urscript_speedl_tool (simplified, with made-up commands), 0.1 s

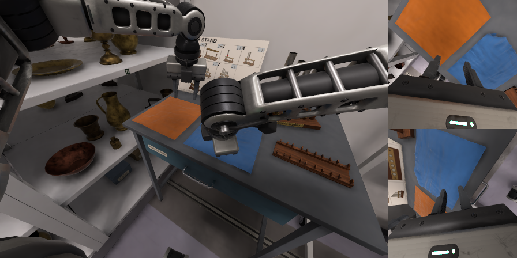R 82 276 280, 20 84 51, 11 49 -86, 28. L -30 214 444, -9 97 21, 100 8 3, 56. Base. Camera 1192, 0 64 77, 100 0 0

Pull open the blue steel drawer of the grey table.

right: speedl(in_tool([-0.200, 0.122, -0.002, 0.00, -0.03, 0.90]), a=5)
right: rq_move(190)
left: speedl(in_tool([0.034, -0.025, 0.027, -0.04, -0.39, -1.01]), a=5)
left: rq_move(126)
set_base([0.000, 0.000, 0.00])
